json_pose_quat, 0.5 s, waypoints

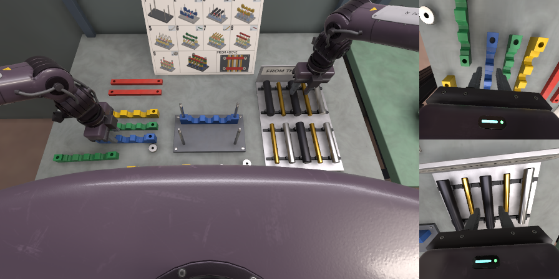R 547 -332 65, 0 1 -100, 0 -100 -1, 42. L 377 326 51, 0 -1 -100, 100 1 0, 32. Base. Head 0 68. Camera 113 0 664, 37 0 -93, 0 -100 0
{"right": {"position": [0.547, -0.332, 0.065], "rotation": [0.003, -1.000, -0.002, 0.000], "gripper": 0.042}, "left": {"position": [0.377, 0.326, 0.051], "rotation": [0.001, 0.704, 0.710, -0.003], "gripper": 0.032}, "base": [0.000, 0.000, 0.000], "head": [-0.001, 1.185]}

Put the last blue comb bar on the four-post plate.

{"left": {"position": [0.377, 0.324, 0.006]}}
